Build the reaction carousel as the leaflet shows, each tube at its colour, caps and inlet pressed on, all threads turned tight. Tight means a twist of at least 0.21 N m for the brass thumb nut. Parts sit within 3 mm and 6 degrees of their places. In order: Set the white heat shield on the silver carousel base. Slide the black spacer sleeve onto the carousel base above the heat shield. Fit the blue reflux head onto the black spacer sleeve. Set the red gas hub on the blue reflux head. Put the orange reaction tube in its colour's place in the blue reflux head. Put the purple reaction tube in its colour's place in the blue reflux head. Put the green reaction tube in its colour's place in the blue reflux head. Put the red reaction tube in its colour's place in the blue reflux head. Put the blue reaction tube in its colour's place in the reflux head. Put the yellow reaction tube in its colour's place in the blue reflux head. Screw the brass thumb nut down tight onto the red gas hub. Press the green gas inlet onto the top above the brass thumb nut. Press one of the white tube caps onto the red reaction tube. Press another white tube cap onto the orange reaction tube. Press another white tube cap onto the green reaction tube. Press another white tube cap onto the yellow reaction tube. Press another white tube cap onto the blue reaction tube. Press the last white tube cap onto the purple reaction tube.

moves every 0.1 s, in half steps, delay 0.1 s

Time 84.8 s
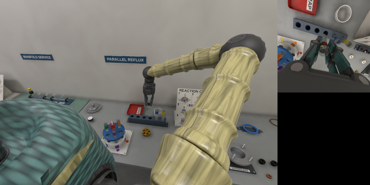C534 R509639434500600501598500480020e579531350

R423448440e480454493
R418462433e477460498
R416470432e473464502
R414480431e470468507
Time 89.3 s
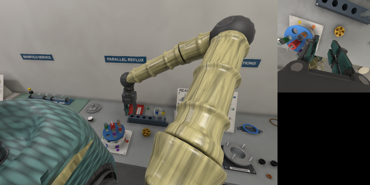C534 R485640411500600500598500480037e571523352

R592516557e546530479
R592522557
R594526558
R594526558
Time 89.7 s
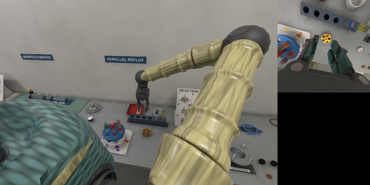C534 R506644423500600499598500480037e580529348

R588526553e530536490
R578522549e526534492
R564516541e518528496
R546510529e510514497
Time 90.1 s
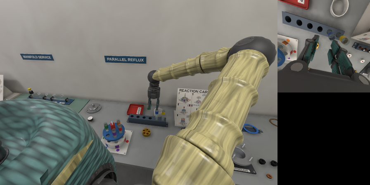C534 R523649434500600499598500480037e585537347

R525506516
R508502506
hold
hold
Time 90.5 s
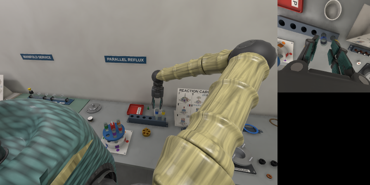C534 R527650436500600500598500480037e585538347

hold
hold
R497498500
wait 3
R500512500
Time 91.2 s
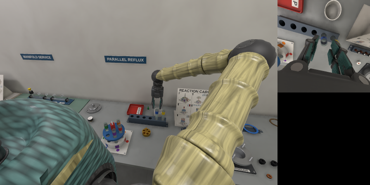C534 R526650436500600500598499480037e585538347

R500524500
R500532500
R500532500
R500536497
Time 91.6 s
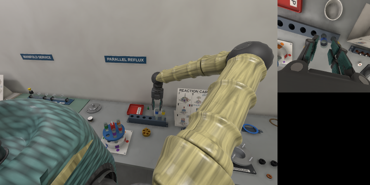C534 R526655436500600500598500480037e585540348

R498538499e502526507
R498534499e502526507
R500526500e501518506
R500514500e500508503
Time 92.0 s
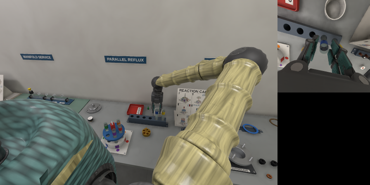C534 R526662436500600500598500480037e585545350

hold
hold
R500500500500500500472
R500500500
